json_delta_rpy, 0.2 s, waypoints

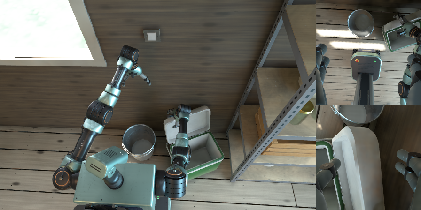R 643 -204 535, 17 36 -92, 90 32 30, 92, tips 0 -55 146, 12 54 147, -12 54 147. L 623 -8 997, 0 0 -100, 0 -100 0, 126, tips 0 75 145, 12 -74 147, -12 -74 147. Camera -166 -245 2055, 52 8 -85, 7 -100 -6

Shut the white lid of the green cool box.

{"right": {"position": {"x": 0.5, "y": 9.3, "z": -26.5}, "rotation": {"roll": -0.6, "pitch": 0.3, "yaw": 0.0}, "thumb": {"thumb_x": 0.0, "thumb_y": -0.3, "thumb_z": 0.0}, "index": {"index_x": 0.0, "index_y": 0.4, "index_z": 0.0}, "middle": {"middle_x": 0.0, "middle_y": 0.4, "middle_z": 0.0}}, "left": {"position": {"x": -0.2, "y": -0.1, "z": 0.1}}}
